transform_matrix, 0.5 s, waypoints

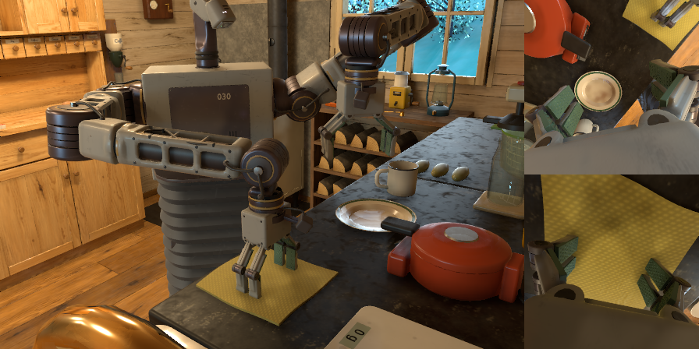R 572 93 908, 0 0 -100, 72 -70 0, 104. L 457 296 1106, 0 0 -100, 0 -100 0, 112. Camera 1309 7 1383, -94 10 -34, 12 99 -3
right matrix: 0.697 0.717 0.001 0.572 0.717 -0.697 0.000 0.093 0.001 0.001 -1.000 0.908; gripper: 0.104
left matrix: 1.000 0.001 -0.002 0.457 0.001 -1.000 -0.002 0.296 -0.002 0.002 -1.000 1.106; gripper: 0.112

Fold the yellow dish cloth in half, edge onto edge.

right matrix: 0.700 0.715 -0.006 0.571 0.715 -0.700 0.004 0.092 -0.001 -0.007 -1.000 0.907; gripper: 0.094
left matrix: 1.000 0.000 -0.002 0.457 0.000 -1.000 -0.001 0.296 -0.002 0.001 -1.000 1.106
